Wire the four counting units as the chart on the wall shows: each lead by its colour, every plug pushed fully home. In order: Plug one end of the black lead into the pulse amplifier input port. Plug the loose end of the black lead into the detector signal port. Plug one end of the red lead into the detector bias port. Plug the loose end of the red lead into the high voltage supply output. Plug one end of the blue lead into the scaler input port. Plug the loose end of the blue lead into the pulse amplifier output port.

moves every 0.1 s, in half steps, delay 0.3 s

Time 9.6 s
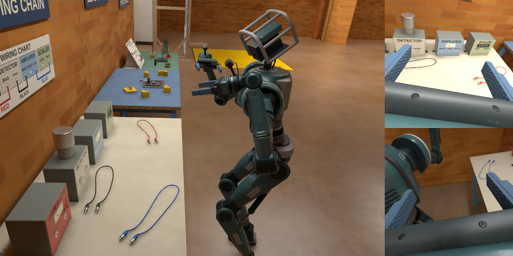C525 R528601644511511401401494488110e555661709 L507590524405524521522504597110e574644484

hold
B500501501
B502503504
B504507508
B506511511
B507514515
B508517519
B510520522
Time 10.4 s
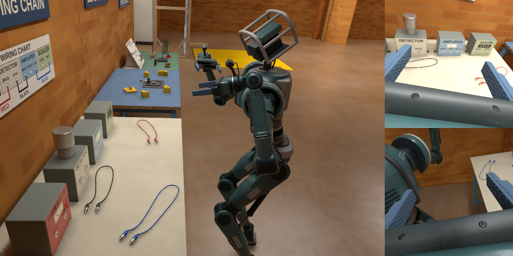C525 R526601641513511401401494487110e551661706 L507590521405524519521504598110e575644481

B512523525
B513526528
B514529531
B515531534
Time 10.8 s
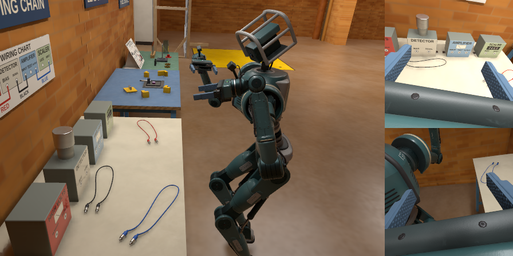C525 R518601627520511403402494480110e540661695 L507590506404524512514504599110e578644472

B516533536
B517535538
B518536539
B518537540
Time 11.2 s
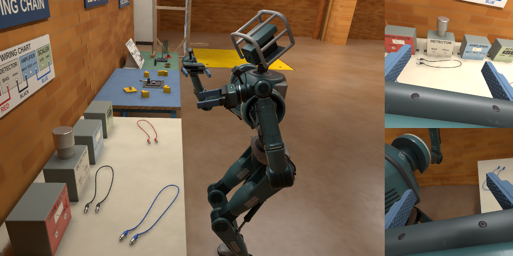C525 R508601606529511405405494470110e523661675 L510590484403524502503504600110e584644458

B518539542
B518540543
B519539543
B519539542
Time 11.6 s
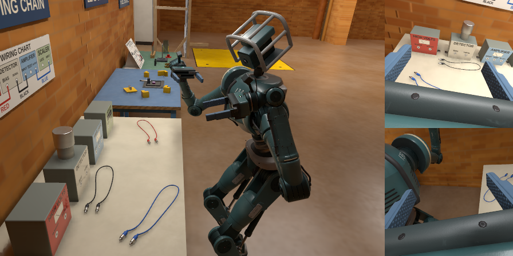C525 R500601583539511409409494460110e506661650 L515590462403524492493504600110e593644441

B519539542
B518539542
B518538541
B518536539
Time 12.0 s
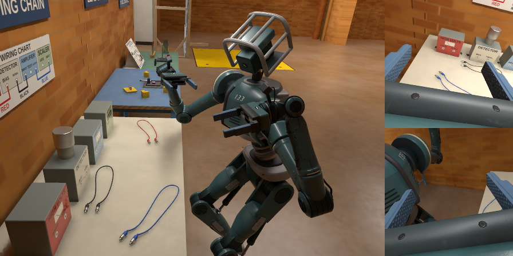C525 R494601554551511415415494448110e491661621 L525590436405524480480504598110e605644425

B517534537
B516532536
B515531534
B514528531
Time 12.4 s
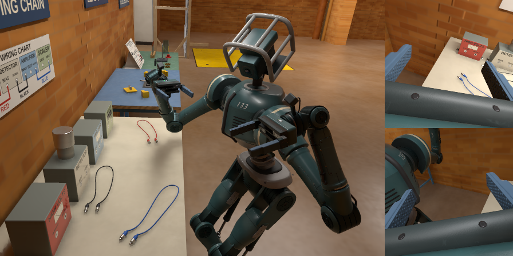C525 R492601525561511422422494438110e481661592 L537590412408524468468504595110e617644412

B512526528
B511523525
B510520521
B509516518
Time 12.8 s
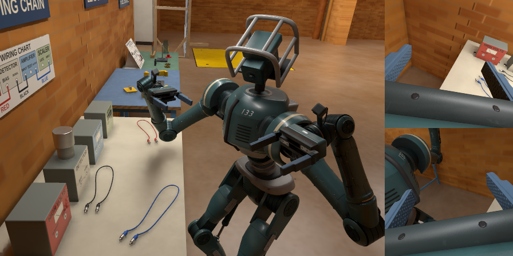C525 R493601502569511428428494431110e475661569 L549590394412524459459504591110e628644403

B507513515
B505510511
B503507507
hold
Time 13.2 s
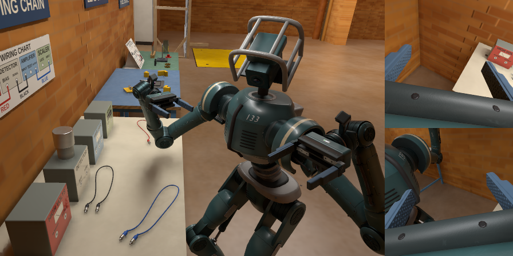C525 R495601487573511433433494426110e473661555 L558590383415524453453504588110e635644398

hold
hold
hold
hold
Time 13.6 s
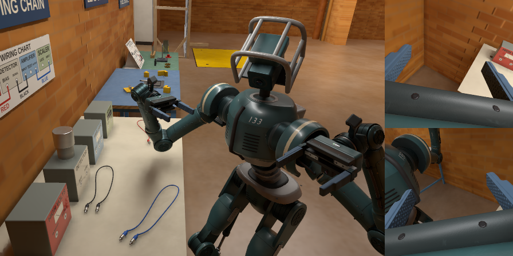C525 R496601484574511434434494425110e473661551 L560590381416524452451504587110e637644396

R483516497503508500460
R465534496507516501460
R448550493513524501460
R436560490516530501460
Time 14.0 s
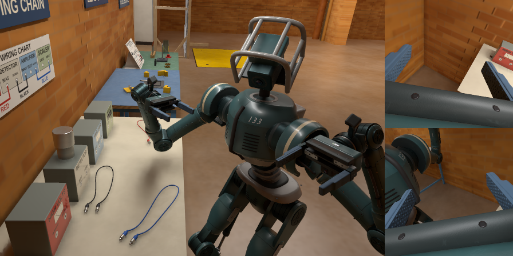C525 R495601484574511433434494426110e473662553 L560590381416524452451504587110e637644397

R429566488516532501460
R428568490516534501460
R428568490516534501460
R428568490516534501462
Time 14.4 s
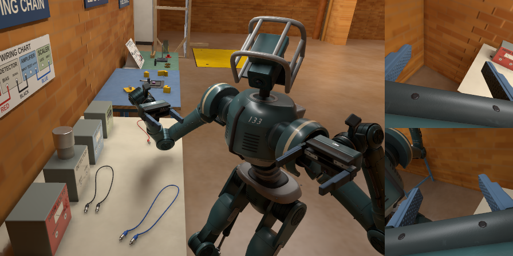C525 R483613482559518422420500440079e476664562 L560590381416524452451504587110e637644396

R428568493517534503500e518508524
R428568493517534503500
R428568493516534501500
R426570494516534501500
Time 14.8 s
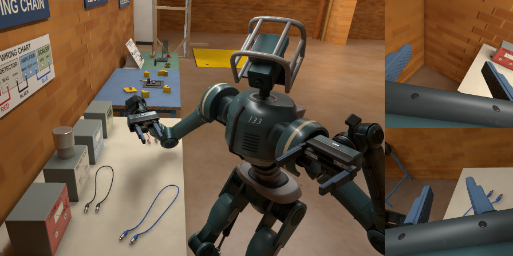C525 R467628480538529412408505462043e481666569 L560590381416524452451504587110e637644397

R426570494517534503500
R426568494517534503500
R426566494516534501500
R426566497516534501500e504508493
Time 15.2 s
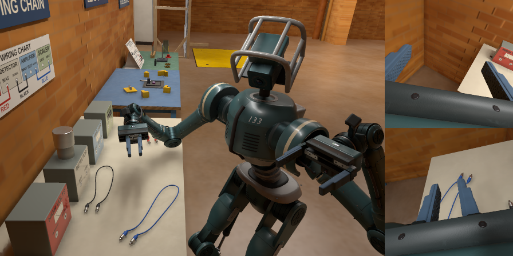C525 R449645478512542410401507490027e483667572 L560590381416524452451504587110e637644397

R428568498516534501500e504510487
R429568497516534501500
R429566497516534501500
R434560498516532501500
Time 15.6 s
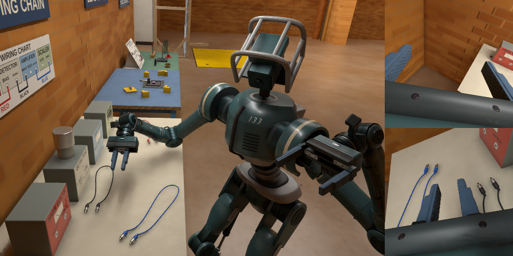C525 R435658477492551414401506513027e484669571 L560590381416524452451504587110e637644397

R448548498513526501500
R463534497508518503500
R482516498504510501500
R494504500
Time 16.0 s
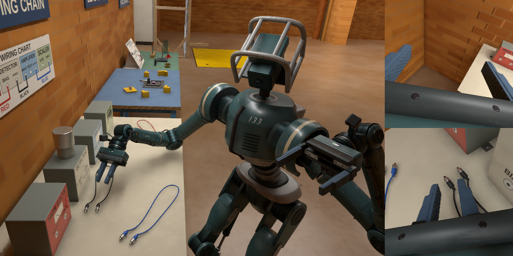C525 R420672477472560425407502536027e483669567 L560590381416524452451504587110e637644397

hold
hold
R494510483500500500506
R487522465
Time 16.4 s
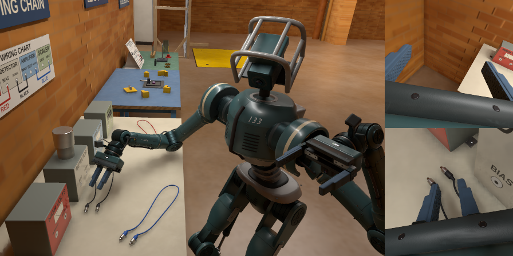C525 R417675477467562429409500542027e483670566 L560590381416524452451504587110e637644397

R482530453
R479530453
R483530460
R489528472
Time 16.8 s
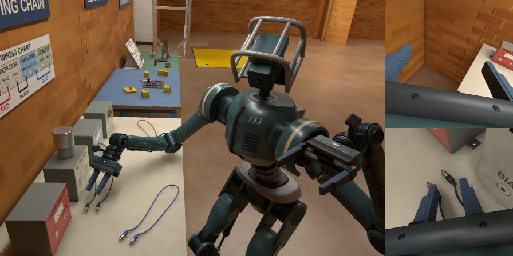C525 R414679470467562429409500542033e482670560 L560590381416524452451504587110e637644397

R492528483
R496526490e509508486
R499516496
hold
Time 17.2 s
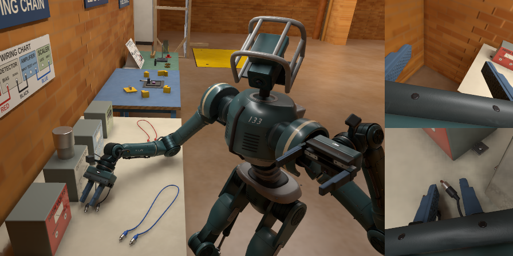C525 R411686463467562429409500542033e481670554 L560590381416524452451504587110e637644397

hold
R500500500500500500467
hold
hold
hold
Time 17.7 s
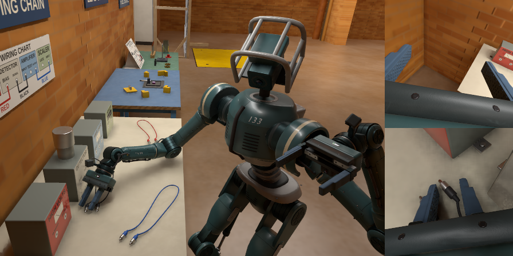C525 R411688463467562429409500542033e482671553 L560590381416524452451504587110e637644397

hold
hold
hold
hold
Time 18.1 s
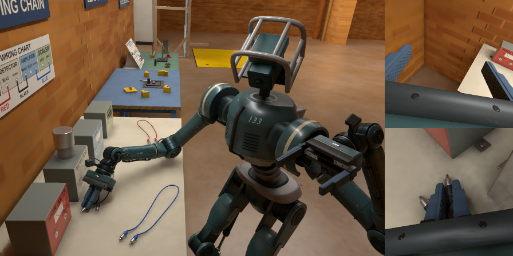C525 R411687463467562429409500542012e482671553 L560590381416524452451504587110e637644397

R513486507500508500500
R528468514500516500500
R539454528500524500500
R542450545500528500500
